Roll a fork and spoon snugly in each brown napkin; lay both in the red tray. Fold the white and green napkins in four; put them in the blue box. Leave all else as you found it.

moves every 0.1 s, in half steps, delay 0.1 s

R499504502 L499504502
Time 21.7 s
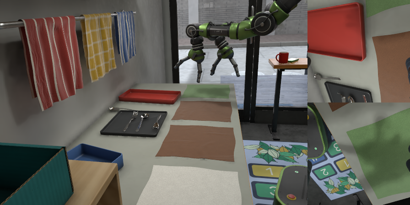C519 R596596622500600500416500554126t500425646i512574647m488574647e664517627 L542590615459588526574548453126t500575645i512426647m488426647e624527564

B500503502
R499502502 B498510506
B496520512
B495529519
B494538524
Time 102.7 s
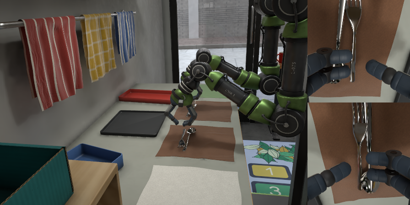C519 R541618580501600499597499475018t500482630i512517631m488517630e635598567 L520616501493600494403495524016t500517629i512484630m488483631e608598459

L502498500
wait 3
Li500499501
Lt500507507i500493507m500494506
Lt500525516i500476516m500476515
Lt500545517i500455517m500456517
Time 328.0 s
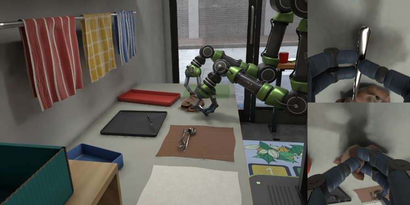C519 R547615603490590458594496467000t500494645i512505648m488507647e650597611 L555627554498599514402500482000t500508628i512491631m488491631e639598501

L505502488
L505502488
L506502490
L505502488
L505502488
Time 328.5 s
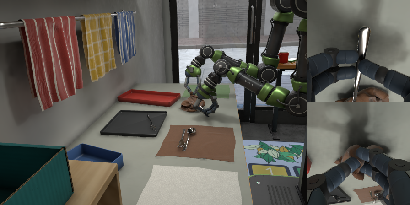C519 R547615603490590458594495467000t500494645i512505648m488507647e650597611 L555627552498599514402500482000t500508628i512491631m488491631e640598501

L505502488
L504502489
L504502489
L505504488
L505504488
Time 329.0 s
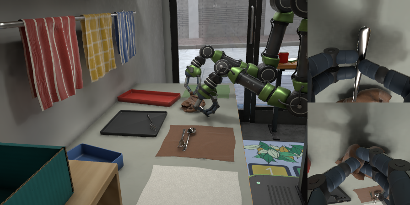C519 R547615602490590458594495467000t500494645i512505648m488507647e650597611 L555626550498599514402500482000t500508628i512491631m488491631e641598500

L505504488
L505502486
L505500488
L505502488
L505502488
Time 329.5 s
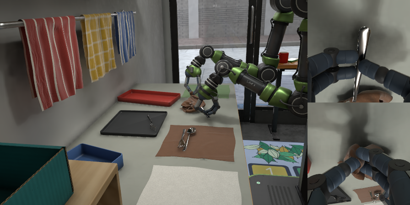C519 R547615603490590458594495467000t500494645i512505648m488507647e650597611 L556626548498599514402500482000t500508628i512491631m488491631e642598499

L505502488
L506502490
hold
L504504493
hold
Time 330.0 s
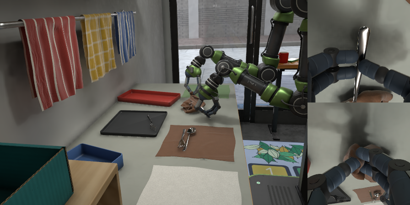C519 R547615602490590458594495467000t500494645i512505648m488507647e650597611 L556626547498599514402500482000t500508628i512491631m488491631e643598499

hold
hold
hold
hold
hold
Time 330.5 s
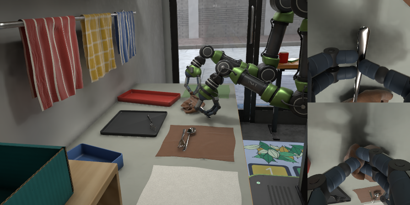C519 R547615602490590458594495467000t500494645i512505648m488507647e650597611 L556626547498599514402500482000t500508628i512491631m488491631e643598499

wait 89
L505502497
hold
L505502495
hold
L503504495
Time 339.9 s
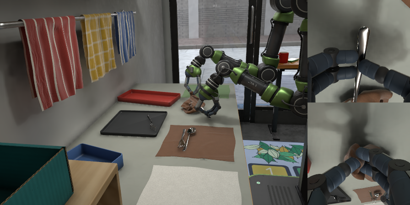C519 R547615603490590458594495467000t500494645i512505648m488507647e650597611 L556626546498599514402500482000t500508628i512491631m488491631e643598499

hold
L503504495
L505502495
L505502495
L505502495
hold
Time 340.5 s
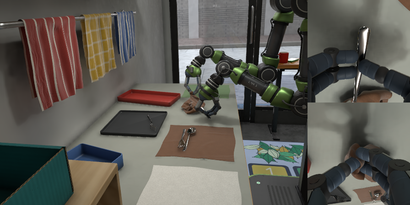C519 R547615602490590458594495467000t500494645i512505648m488507647e650597611 L556626546498599514402500482000t500508628i512491631m488491631e644598498

hold
L505504495
hold
L504502493
hold
L503502495
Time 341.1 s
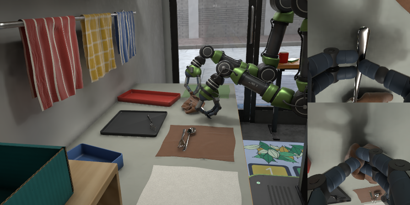C519 R547615603490590458594495467000t500494645i512505648m488507647e650597611 L556626545498599514402500482000t500508628i512491631m488491631e644598498

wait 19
L505502495
hold
L504502493
hold
L504504493
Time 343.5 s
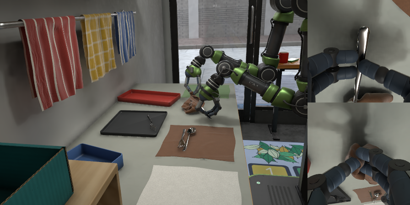C519 R547615602490590458594495467000t500494645i512505648m488507647e650597611 L556626545498599514402500482000t500508628i512491631m488491631e644598498

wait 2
L504504493
L506502492
L506502492
L506504492
hold
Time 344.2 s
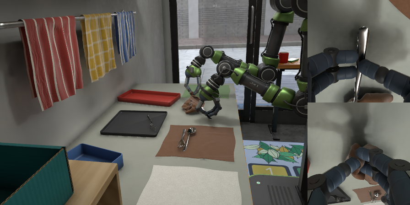C519 R547615602490590458594495467000t500494645i512505648m488507647e650597611 L557626544498599514402500482000t500508628i512491631m488491631e645598498

L504504491
hold
L504502493
L506504492
L506504492
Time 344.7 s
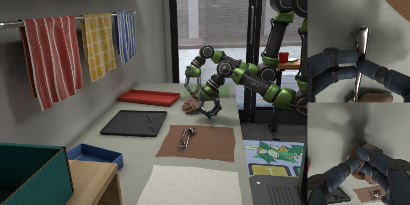C519 R547615602490590458594495467000t500494645i512505648m488507647e650597611 L557626543498599514402500482000t500508628i512491631m488491631e645598498

L506504492
hold
hold
hold
hold
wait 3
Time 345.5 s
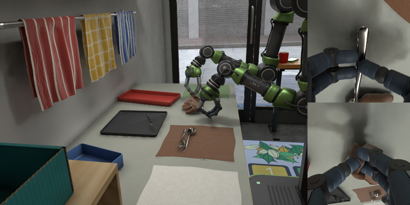C519 R547615602490590458594495467000t500494645i512505648m488507647e650597611 L557626543497599514402500482000t500508628i512491631m488491631e646598497

hold
hold
hold
hold
L505504495497498507500
L505502495497498513500
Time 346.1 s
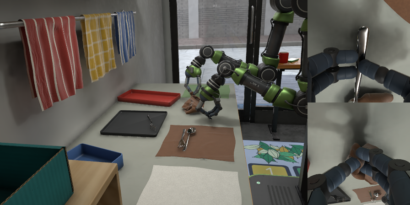C519 R547615602490590458594495467000t500494645i512505648m488507647e650597611 L557626543497599514402500482000t500508628i512491631m488491631e646598497

L507500494496496519500
L507500494494496520500
L507500494495496522500
L505500495495498522500
L505500495495496522500
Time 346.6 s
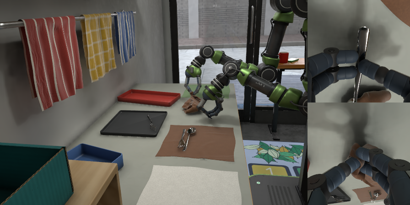C519 R547615602490590458594495467000t500494645i512505648m488507647e650597611 L557625543484598512403486480000t500508628i512491631m488491631e650597494

L505500495495496522500
L505500497495496522500
L507500496495496522500
L505500497495496522500
L505500495494496520500
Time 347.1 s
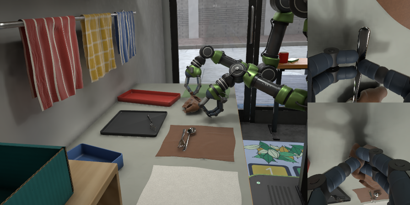C519 R547615602490590458594495467000t500494645i512505648m488507647e650597611 L556625543468594508407471478000t500508628i512491631m488491631e653596489

L505502495495498514500
hold
hold
hold
hold
L505504495501502487500
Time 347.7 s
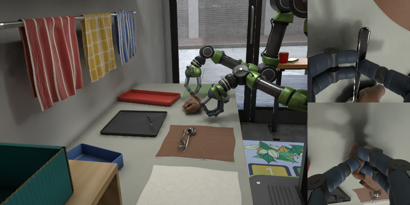C519 R547615602490590458594495467000t500494645i512505648m488507647e650597611 L556624543461592506410464477000t500508628i512491631m488491631e654595486

L505502495505504476500
L503502495506506466500
L501502496505506462500
L503502495505506460500
L503500495505508460500
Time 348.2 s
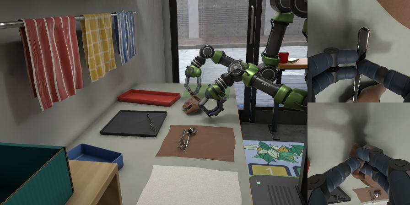C519 R547615602490590458594495467000t500494645i512505648m488507647e650597611 L557624543476597510405479479000t500508628i512491631m488491631e652597491

L503500495507508461500
L501502496507508461500
L501502496507508459500
L501502496507508459500
L501502498507508459500
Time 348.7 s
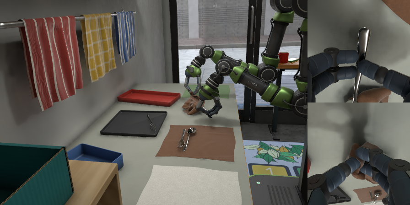C519 R547615603490590458594495467000t500494645i512505648m488507647e650597611 L557625543504599515402507483000t500507628i512491631m488491631e643598499

L501502498505508462500
L503500497504506472500
hold
hold
hold
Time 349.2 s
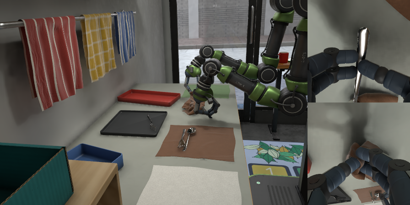C519 R547615603490590458594496467000t500494645i512505648m488507647e650597611 L557624542527594518405530488000t500507628i512491631m488491631e633598504

hold
L502502500
hold
hold
hold
hold
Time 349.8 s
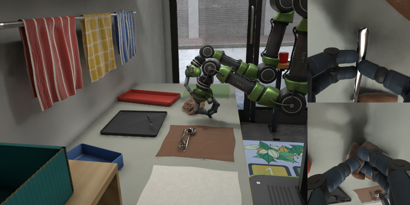C519 R547615603490590458594496467000t500494645i512505648m488507647e650597611 L557624542528594518406530488000t500507628i512491631m488491631e632598505

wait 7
L504502499500500508500
L505502497497498515500
L507500496497496521500
L505500495495496524500
L505500495495496524500
L505502495495496524500
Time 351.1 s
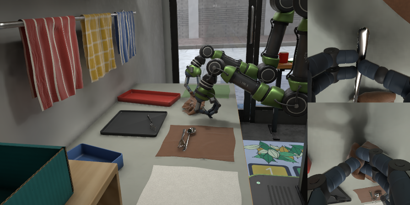C519 R547615603490590458594496467000t500494645i512505648m488507647e650597611 L557624542518597517403521486000t500507628i512491631m488491631e637598503

L505502495495496524500
L505502495494496526500
L507502494494496526500
L507502494496496526500
L505502495495496524500
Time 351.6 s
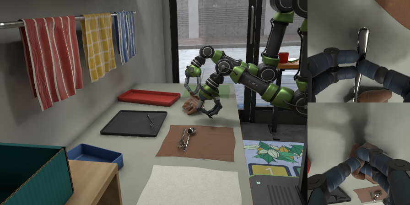C519 R547615603490590458594495467000t500494645i512505648m488507647e650597611 L557624541501599514402503482000t500507628i512491631m488491631e645598498

L505502495495496524500
L505502495493496524500
L507502494493496524500
L507502494496496526500
L505502497495498524500
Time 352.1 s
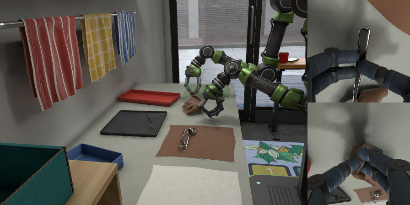C519 R547615603490590458594495467000t500494645i512505648m488507647e650597611 L557624540483598511403486480000t500507628i512491631m488491631e651597493

L505504497496498517500
R501500506 Lt500490494i500510495m500510495
hold
hold
Lt500492495i500509495m500509495
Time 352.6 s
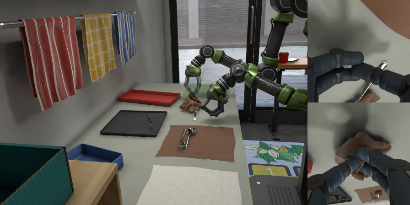C519 R547615603489590459594496467000t500494645i512505648m488507647e649597611 L557624539472596508406475479000t500500624i512497628m488497628e655596488

Lt500491495i500509495
hold
Lt500493496i500508496m500508496
L502500501500500498500t500498500i500503499m500503499
L502500501502502491500t500502501i500500501m500501500
L502500500504504483500t500505503i500498501m500498501
L502500500505504478500
L502500500505504476500
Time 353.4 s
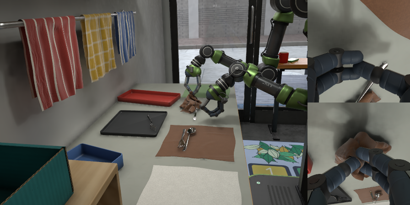C519 R547615603489591459594496467000t500494645i512505648m488507647e649597611 L557624539476597510405479479000t500503626i512496630m488496630e654596490

L502500500503504477500t500501501
L502500500502504475500
L501502498504504474500i500501500m500501500
L501500498505504476500
L501500498505504476500
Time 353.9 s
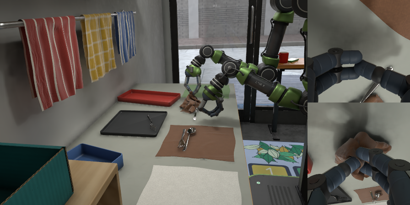C519 R547615603489591459594496467000t500494645i512505648m488507647e649597611 L558624538494599513402496481000t500504627i512495630m488495630e649597495

L502500500505506476500
L502500500505506476500
L502502500505504476500
L501500498503504477500
L501502498502504475500
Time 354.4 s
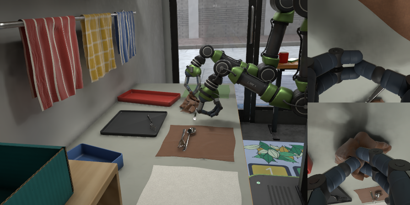C519 R547615603489591459594496467000t500494645i512505648m488507647e649597611 L558624538511598516402514485000t500504627i512496631m488496631e643598500

L501500498504504474500
L501500498503504479500
hold
L502500501501502494500
Lt500500501
